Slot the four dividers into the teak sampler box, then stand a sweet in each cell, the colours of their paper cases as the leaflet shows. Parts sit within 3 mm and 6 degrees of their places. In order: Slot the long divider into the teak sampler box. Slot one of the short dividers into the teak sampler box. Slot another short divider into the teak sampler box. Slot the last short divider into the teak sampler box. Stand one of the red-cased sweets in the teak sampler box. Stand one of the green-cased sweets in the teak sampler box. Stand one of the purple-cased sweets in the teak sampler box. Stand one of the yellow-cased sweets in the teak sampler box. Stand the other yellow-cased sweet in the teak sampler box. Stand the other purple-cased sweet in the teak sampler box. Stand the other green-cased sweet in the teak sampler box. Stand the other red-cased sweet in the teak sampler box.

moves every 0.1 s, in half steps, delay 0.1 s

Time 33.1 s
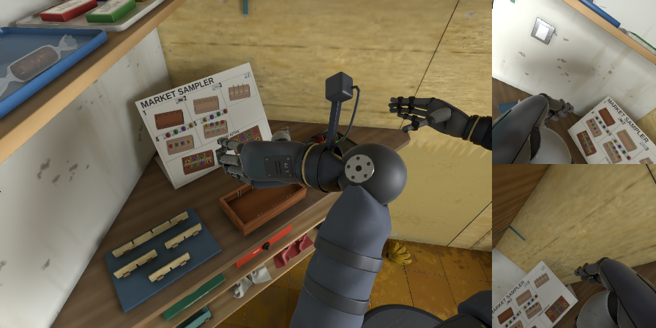C545 R593601393403519512512500599096t515488623i521606624m504606625r487607622l472604602e700624397 L501578344485541590598492520096t515512623i521394624m504394625r487393622l472396602e514610250

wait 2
Li501500500r500511501l500502501
Li502500500m501500500r500542494l502524507
Li502500500m502500500r502563467l506554496
Lr503548448l507560467
Ll505536455
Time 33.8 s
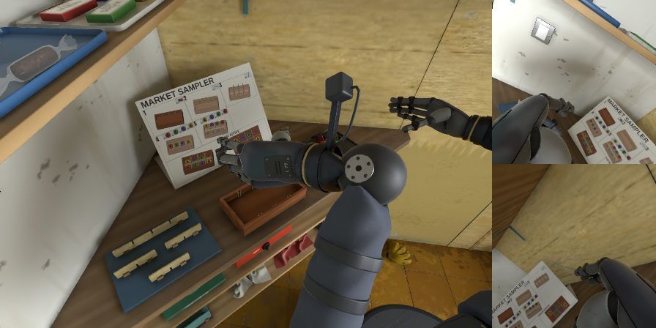C545 R593601393403519512512500599096t515488623i521606624m504606625r487607622l472604602e700624397 L501578344485541590598492520096t515512623i523395624m505394625r488440612l475426609e514610250

Ll501509467
Ll500499486
Lt500499500i500502501m500501500r500500495l500499495
R500486500 Lt500491501i500512501m500509500l500499497
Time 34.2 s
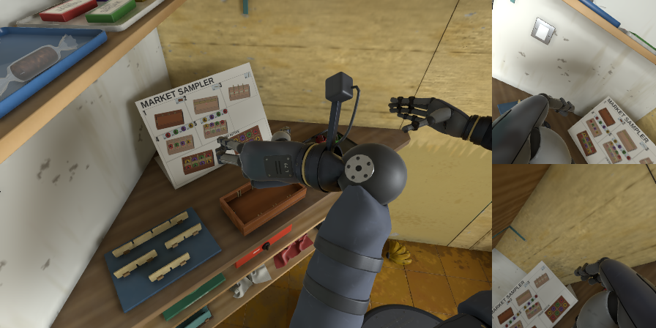C545 R593601393403519512512500599096t515488623i521606624m504606625r487607622l472604602e700624397 L501578344485541590598492520096t515512623i523394624m506394625r490460570l479462563e514610250

R500466500 Lt500488501i500514501m500512500
R500446500 Lt500486501i501511500m500512500
R500430500e476456521 Lt500488500i501510500m500512500
R502428499e472450519 Lt500487500i500511500m500512500
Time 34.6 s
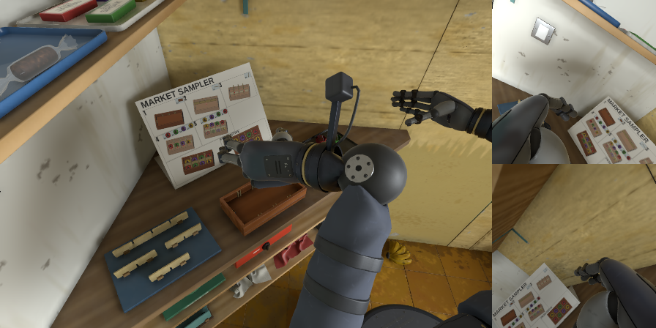C545 R593595393403519512512500599096t515488623i521606624m504606625r487607622l472604602e698621399 L501578344485541590598492520077t515500624i523409626m506406625r490460566l478461560e514611250

R502436499e477456516 Lt500487500i500511500m500512500
R500456500e482470509 Lt500488500i500511500m500512500
Lt500490500i500512500m500512500
R500496500 Lt500491500i500513500m500512500
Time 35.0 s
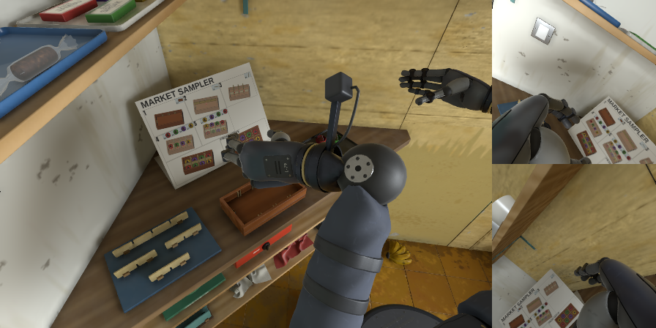C545 R593582393403519512512500599096t515488623i521606624m504606625r487607622l472604602e693612402 L501578344485541590598491520046t515484624i524423626m506421625r490460566l478461560e514611250

Lt500491500i500507500m500512500
Lt500490500i500507500m500505500
Lt500496500m500505500
Lt500496500
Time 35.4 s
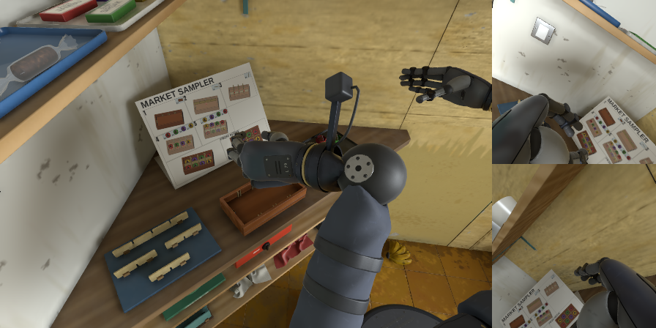C545 R593581393403519512512500599096t515488623i521606624m504606625r487607622l472604602e693612402 L501578344485541590598491520022t515472625i524435626m506435626r490460566l478461560e514611250

L500500500t500496499i499503499m500504499
L496500501498500501500t500498500i500500499m501500500
L487502503497502502500i500499500
L475502504494502505500m500499500e501510507
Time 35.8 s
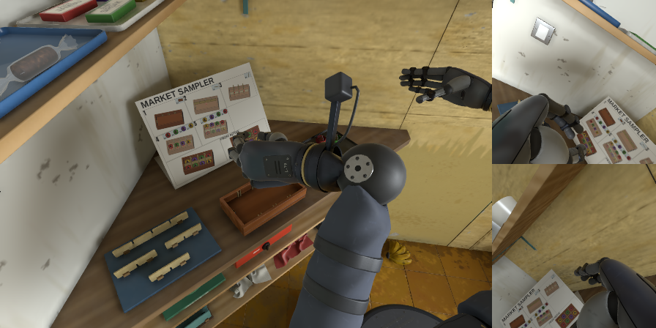C545 R593581393403519512512500599096t515488623i521606624m504606625r487607622l472604602e693612402 L500578344485542590598492520013t515468624i523439625m506439625r490460566l478461560e514610250

L465504504491504507500e502512509
L456506506487504510500e501512512
L448510508484506512500e501514514
L438514508483506513500e501518514
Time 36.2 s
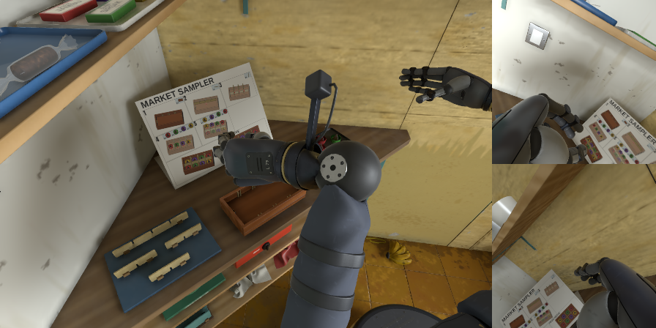C545 R593581393403519512512500599096t515488623i521606624m504606625r487607622l472604602e693612402 L492579345485548586599500517015t515468625i524438626m506438625r490460566l478461560e515614252

L428520508478508514500e501518517
L422526507475508517500e502520522
L416536507472508519500e503522523
L414544506468510520500e502524526
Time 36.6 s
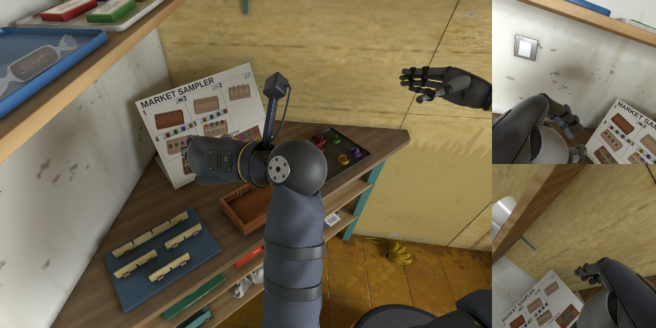C545 R593581393403519512512500599096t515488623i521606624m504606625r487607622l472604602e693612402 L478583346485559579599511511015t515468625i524438626m506438625r490460566l478461560e515617255

L412554505464512523500e504526528
L410564504462512522500e503524530
L412572505459514522500e503522533
L417578504454516523500e504522535
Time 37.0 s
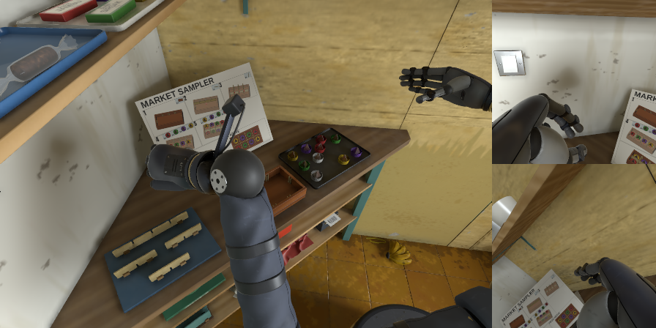C545 R593581393403519512512500599096t515488623i521606624m504606625r487607622l472604602e693612402 L459595347481575563596527497015t515468625i524438626m506438625r490460566l478461560e515621261

L421586503453518524500e504520538
L427590504452518522500e504518538
L435592505450520521500e504516538
L444590503450522521500e504514538
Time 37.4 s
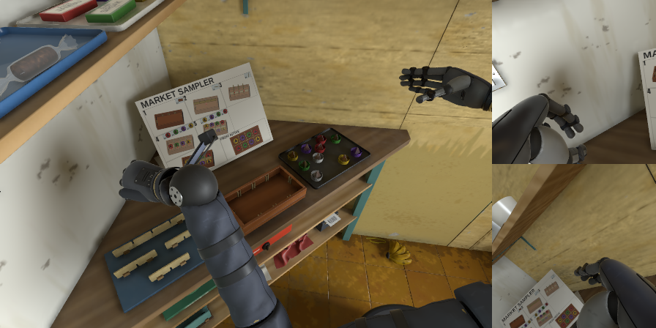C545 R593581393403519512512500599096t515488623i521606624m504606625r487607622l472604602e693612402 L441614347475589537589536473015t515468625i524438626m506438625r490460566l478461560e516625269

L451588502450524521500e505514536
L457584503452524520500e505510536
L464578503453524518500e504508535
L471572502457524516500e503506530
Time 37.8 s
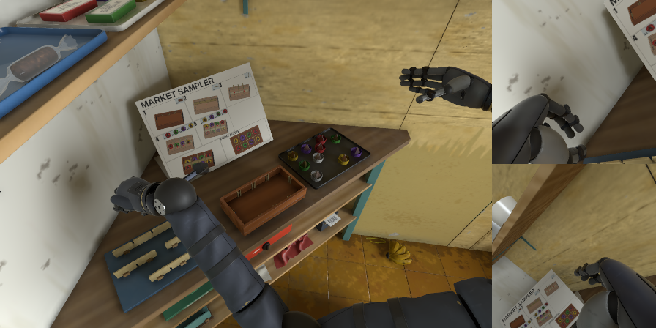C545 R593581393403519512512500599096t515488623i521606624m504606625r487607622l472604602e693612402 L430633346466594508577533445015t515468625i524438626m506438625r490460566l478461560e517627277

L478564504460522513500e505506529
L482554503464520513500e504504528
L487546503470518510500e502502522
L490536500475516507500e502500516
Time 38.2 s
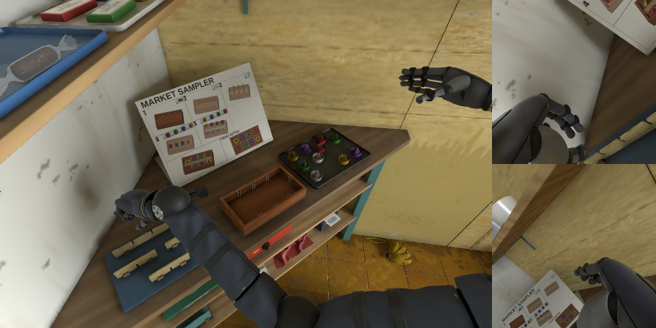C545 R593581393403519512512500599096t515488623i521606624m504606625r487607622l472604602e693612402 L424647346456589486563520425015t515468625i524438626m506438625r490460566l478461560e517628283

L493526501479512506500e502500516
L496520501486508505500e503502510
L498510501492506503500e501502504
hold
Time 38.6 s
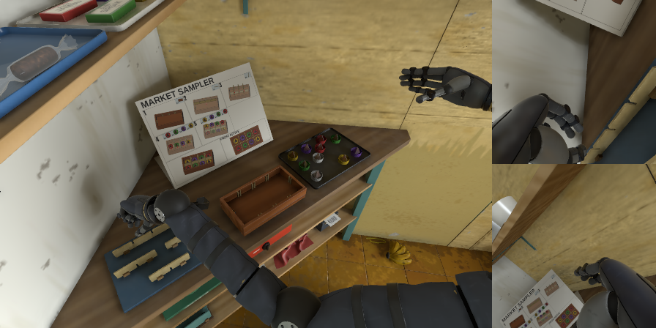C545 R593581393403519512512500599096t515488623i521606624m504606625r487607622l472604602e693612402 L422654346450583477554510416015t515468625i524438626m506438625r490460566l478461560e518629286

hold
L500498500
hold
L500502500
L504516502
L507532502
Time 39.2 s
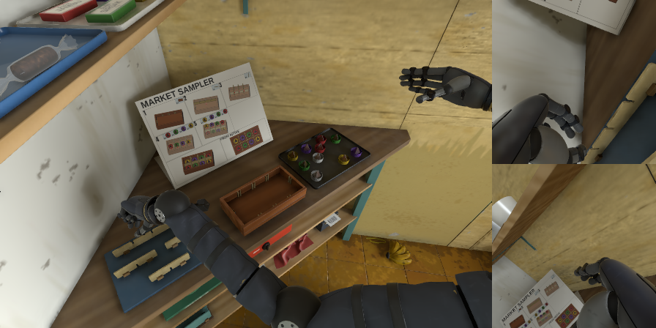C545 R593581393403519512512500599096t515488623i521606624m504606625r487607622l472604602e693612402 L422654346449583477553509416015t515468625i524438626m506438625r490460566l478461560e518629286

L507540502
L504538502
L501532502
L500524500
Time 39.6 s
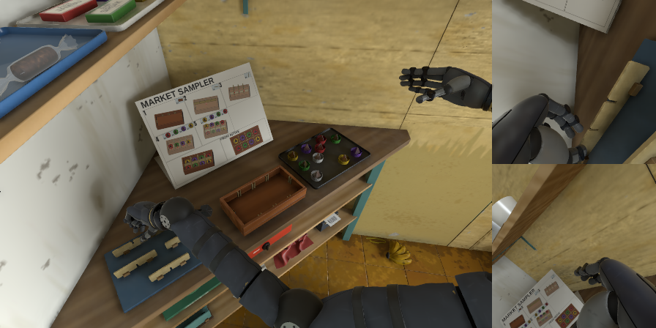C545 R593581393403519512512500599096t515488623i521606624m504606625r487607622l472604602e693612402 L423661347450583477553509416015t515468625i524438626m506438625r490460566l478461560e519631286

L502514499
hold
hold
hold
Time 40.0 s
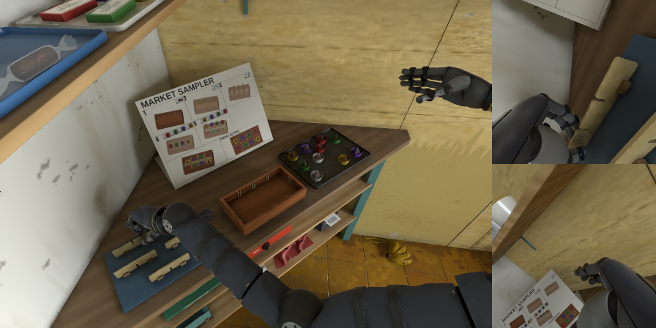C545 R593581393403519512512500599096t515488623i521606624m504606625r487607622l472604602e693612402 L423665347449583477553509416015t515468625i524438626m506438625r490460566l478461560e520632287

Lt500494500i500506500m500505500
hold
Lt500494500i500506500m500505500
Lt500495500i500506500m500505500
Lt500495500i500506500m500505500
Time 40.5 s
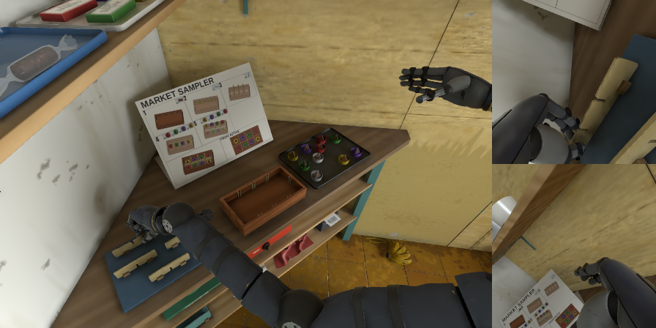C545 R593581393403519512512500599096t515488623i521606624m504606625r487607622l472604602e693612402 L423665347449583477553509416002t515461625i524445626m506444625r490460566l478461560e520632287

Lm500505500
Lt500495498i499503498m500501499
Lt501490496i498505497m500502498r500500498l501500498
Lt501486494i498506497m500504497r500500497
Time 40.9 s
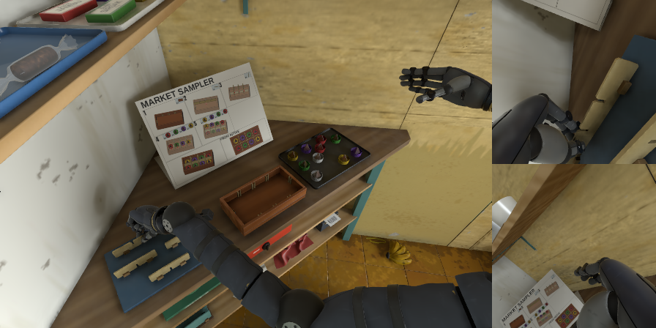C545 R593581393403519512512500599096t515488623i521606624m504606625r487607622l472604602e693612402 L423665347449583477553509416000t515461625i524447626m506446626r490460566l478461560e520632287

Lt501487495r500500497l501500497
Lt501488496i499507498r500500497
L500498500r500500497l501500498
L500494500r500500497l500500498
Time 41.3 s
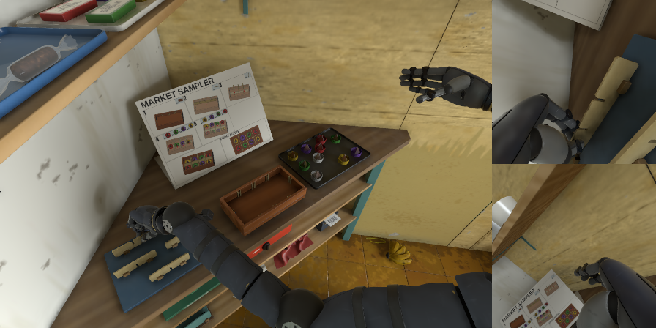C545 R593581393403519512512500599096t515488623i521606624m504606625r487607622l472604602e693612402 L423665347449583477553509416000t515460624i524447626m507446625r490460562l479461556e520632287

L500488500
L503472500r500500497l500500498
L507450502
L518438507r500499498l500499498
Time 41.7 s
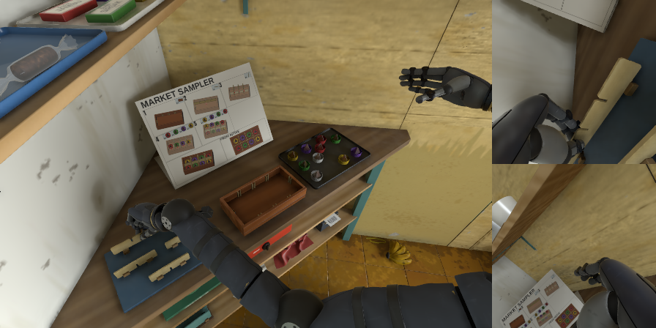C545 R593581393403519512512500599096t515488623i521606624m504606625r487607622l472604602e693612402 L423661347449583477553509416000t515460624i524447626m507446625r491460559l479461554e520632286

L535442513
L557454522
L579462530t503488496r499499499l500499499
L595472538498500501500
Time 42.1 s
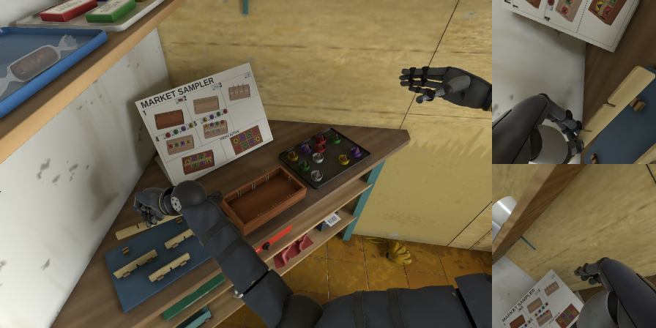C545 R593581393403519512512500599096t515488623i521606624m504606625r487607622l472604602e693612402 L433649350449583477553509416000t514460624i524447626m507445625r491459557l479460552e519632284

L603486539
L606496539498498501500m499506497r500498499l500499499
L606502542
L606502542
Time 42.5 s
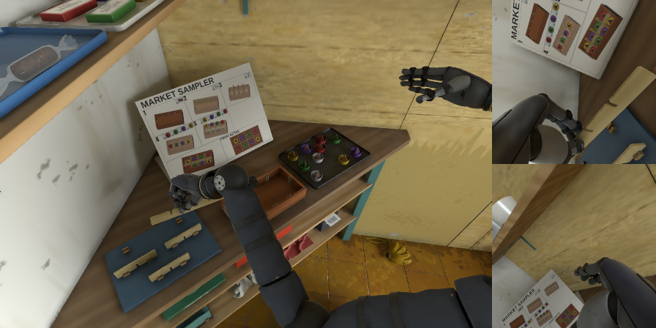C545 R593581393403519512512500599096t515488623i521606624m504606625r487607622l472604602e693612402 L455646358448582476554510416000t515460624i524447626m506445625r490458556l478458551e524638283

L605502540498500501500
L605500540
L606500542
L605504540497500500500
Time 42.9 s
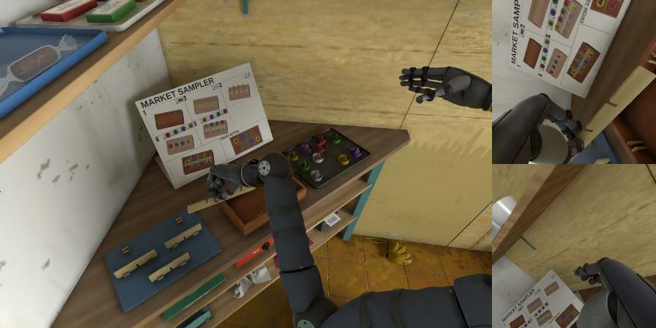C545 R593581393403519512512500599096t515488623i521606624m504606625r487607622l472604602e693612402 L477646367447582476554510416000t515460624i524447626m506446625r490457556l478458551e530644288

L599510537
L586518532
L568522526500500500500
L543520517
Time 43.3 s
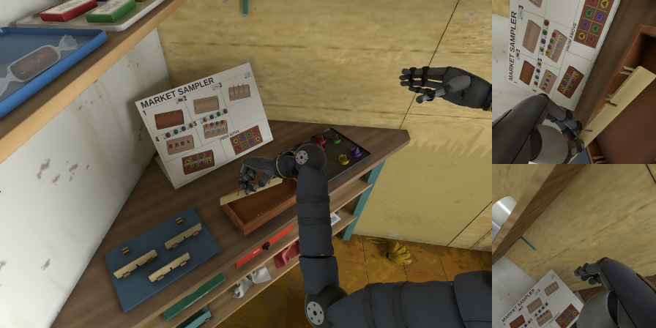C545 R593581393403519512512500599096t515488623i521606624m504606625r487607622l472604602e693612402 L497649375447581475554509416000t515460624i524447626m506446625r490457556l478458551e537649296

L519510508
hold
L500500500
hold
L502500499500498497500
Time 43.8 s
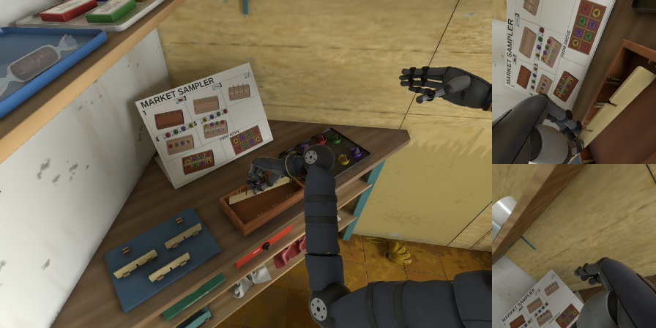C545 R593581393403519512512500599096t515488623i521606624m504606625r487607622l472604602e693612402 L501651376447581475554509416000t515460624i524447626m506446625r490457556l478458551e539651298

L502500499507496492500
L502500499511494489500
L502500499512494486500t504488496i498507497
L502502499510496487500
